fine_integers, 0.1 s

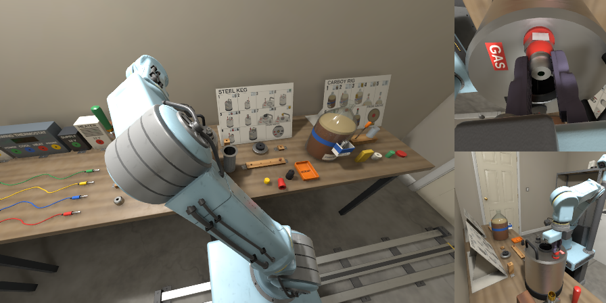R 483 293 267, -1 -1 -100, 100 7 -1, 18. Camera 18 169 633, 67 -13 -73, -19 -98 0
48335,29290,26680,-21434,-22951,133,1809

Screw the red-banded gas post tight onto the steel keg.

48406,29685,26680,-26017,-17685,53,15
